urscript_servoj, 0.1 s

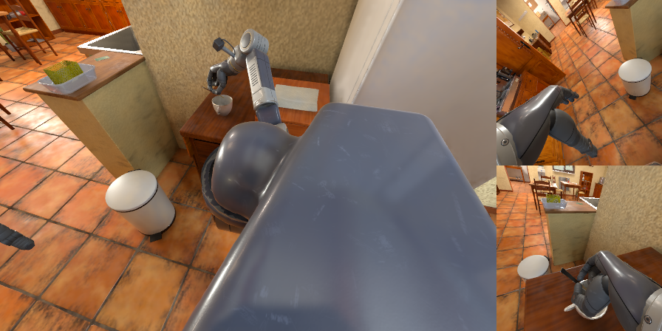R joints 87 68 -24 59 63 -90 -4, 367 -690 106, 32 34 -88, 77 -64 3, 0, tips 18 35 107, 19 54 108, 7 45 63, -10 43 57, -22 41 52. L joints 2 112 -79 87 74 -99 83, 457 -73 186, 0 0 -100, -100 0 0, 96, tips 15 12 123, 21 -106 124, 4 -106 125, -13 -107 122, -28 -104 102. Torso joints 544. Camera 53 -77 471, 17 -62 -76, -96 -27 0
servoj([1.5223, 1.1912, -0.4168, 1.0217, 1.0911, -1.5752, -0.0621]) # right
rq_move(255) # right
set_thumb([0.018, 0.035, 0.107]) # right
set_index([0.019, 0.054, 0.108]) # right
set_middle([0.007, 0.045, 0.063]) # right
set_ring([-0.010, 0.043, 0.057]) # right
set_little([-0.022, 0.041, 0.052]) # right
servoj([0.0342, 1.9536, -1.3740, 1.5261, 1.2970, -1.7291, 1.4490]) # left
rq_move(0) # left
set_thumb([0.015, 0.012, 0.123]) # left
set_index([0.021, -0.106, 0.124]) # left
set_middle([0.004, -0.106, 0.125]) # left
set_ring([-0.013, -0.107, 0.122]) # left
set_little([-0.028, -0.104, 0.102]) # left
set_torso([0.544])

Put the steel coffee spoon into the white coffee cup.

servoj([1.5245, 1.1660, -0.4191, 1.0281, 1.0841, -1.5623, -0.0750]) # right
set_thumb([0.018, 0.039, 0.105]) # right
set_index([0.019, 0.050, 0.106]) # right
set_little([-0.021, 0.041, 0.052]) # right
